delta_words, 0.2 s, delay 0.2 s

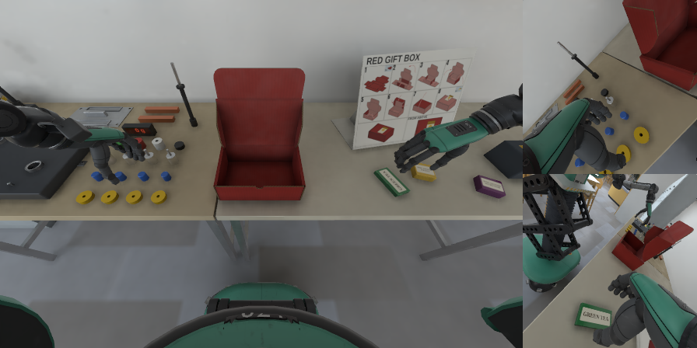R 431 367 301, -1 100 0, -100 -1 -6, 74, tips 15 2 125, 21 91 125, 4 91 125, -12 92 122, -27 94 108. L -338 340 278, -3 99 -13, -20 -13 -97, 69, tips 15 -4 125, 21 -89 125, 4 -89 125, -12 -90 122, -27 -91 108. Base. Head 0 45. Camera 1275, 0 80 60, 100 0 0

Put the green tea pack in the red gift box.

R left 4 down 7 away 5 ccw 1 open 1t500500500i500500500m501500500r500500500l500500500 L right 0 close 1t500499500i500500500m500501500r500499500l500500500 B500500500
